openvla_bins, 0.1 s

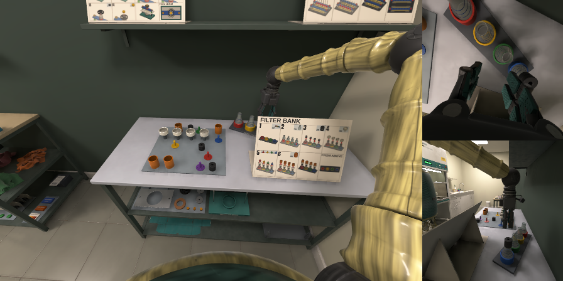R 319 -144 914, 1 77 64, 100 -2 1, 54. Base. Head -13 40. Camera 646, 0 -76 -64

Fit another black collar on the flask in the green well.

109 132 127 128 128 128 123 128 128 128 128 128
